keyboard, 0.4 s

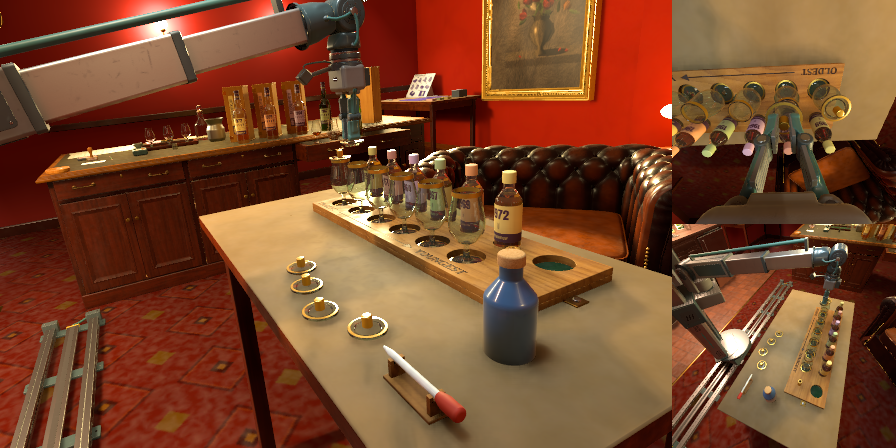R 22 110 949, 0 100 0, -43 0 90, 13. Base. Camera 309, -3 31 95, 100 9 0

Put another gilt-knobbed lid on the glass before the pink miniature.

> d2 f12 w4 x13
